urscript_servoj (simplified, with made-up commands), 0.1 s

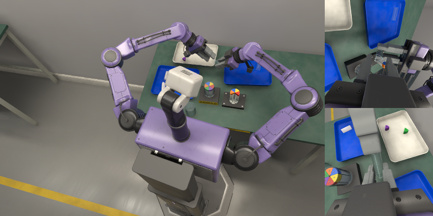R joints 121 35 58 96 -13 -52 -47, 523 -8 123, 0 71 -70, 100 0 0, 21. L joints 118 42 68 96 -18 -64 54, 522 39 165, 0 -70 -72, 0 -72 70, 34. Torso joints 593. Base. Camera -252 -227 1257, 35 31 -88, 37 -91 -17
right: servoj([2.1066, 0.6088, 1.0097, 1.6741, -0.2224, -0.9093, -0.8117])
right: rq_move(198)
left: servoj([2.0677, 0.7285, 1.1799, 1.6691, -0.3087, -1.1181, 0.9414])
left: rq_move(163)
set_torso([0.593])
set_base([0.000, 0.000, 0.0000])

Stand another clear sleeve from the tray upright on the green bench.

right: servoj([2.1058, 0.6095, 1.0098, 1.6736, -0.2221, -0.9097, -0.8126])
right: rq_move(210)
left: servoj([2.0481, 0.6999, 1.1732, 1.6750, -0.3338, -1.0621, 0.9306])
set_base([0.000, 0.000, -0.0002])
